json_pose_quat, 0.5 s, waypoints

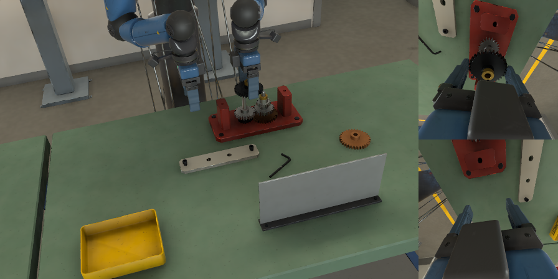R 323 -169 131, 0 0 -100, 95 -30 0, 78. L 373 -7 133, 0 0 -100, -95 30 0, 84. Base. Camera 1275 -585 807, -70 34 -63, 50 86 -10
{"right": {"position": [0.323, -0.169, 0.131], "rotation": [0.001, -0.805, -0.593, -0.001], "gripper": 0.078}, "left": {"position": [0.373, -0.007, 0.133], "rotation": [0.001, 0.590, -0.807, -0.001], "gripper": 0.084}, "base": [0.000, 0.000, 0.000]}

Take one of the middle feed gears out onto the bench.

{"right": {"position": [0.362, -0.046, 0.099]}, "left": {"position": [0.421, 0.150, 0.128], "rotation": [0.000, 0.591, -0.807, -0.001], "gripper": 0.073}}
